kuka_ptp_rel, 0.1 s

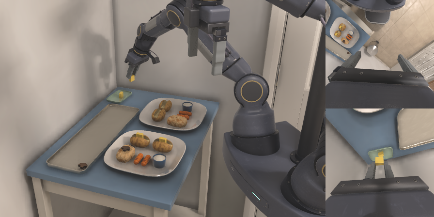R joints 29 35 -56 77 43 42 -38, 319 -737 131, 24 -34 -91, 82 58 0, 24. L joints -45 20 -4 58 -15 114 37, 372 61 482, 0 0 -100, 0 100 0, 110. Torso joints 551. Base. Camera 727 761 766, -31 -83 -46, -94 34 1

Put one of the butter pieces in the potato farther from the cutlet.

R: PTP_REL {A1 -1.11, A2 -3.60, A3 0.34, A4 5.12, A5 -1.00, A6 -2.16, A7 -3.65}
R: GRIP(22.7)
